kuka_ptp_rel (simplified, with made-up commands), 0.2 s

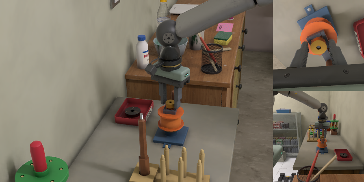R joints 9 20 17 98 -6 63 120, 535 35 888, 0 0 -100, 94 -35 0, 40. Torso joints 345. Camera 293 1104 1518, 27 -84 -47, -96 -28 -5

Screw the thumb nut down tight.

PTP_REL {A1 4.79, A2 0.54, A3 5.92, A4 0.11, A5 -2.31, A6 0.12, A7 -22.25}
